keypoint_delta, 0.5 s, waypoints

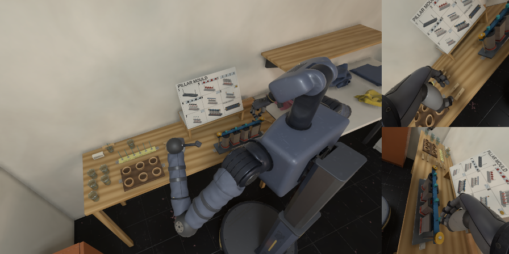R 335 907 922, 0 100 1, -99 0 13, 0, tips 14 42 124, 21 53 124, 4 51 123, -10 40 66, -21 39 59. L -117 880 651, 0 100 0, 7 0 -100, 31, tips 16 -24 124, 24 -70 125, 7 -70 125, -10 -40 66, -22 -39 59. Base. Camera 1097, -6 72 69, 100 8 0

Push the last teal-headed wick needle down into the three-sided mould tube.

R500525500501501499501501499t501500500i500499500m498509505r500500500l500500499 L500500501500500504500500495t500500500i500500500r500500499l500500500
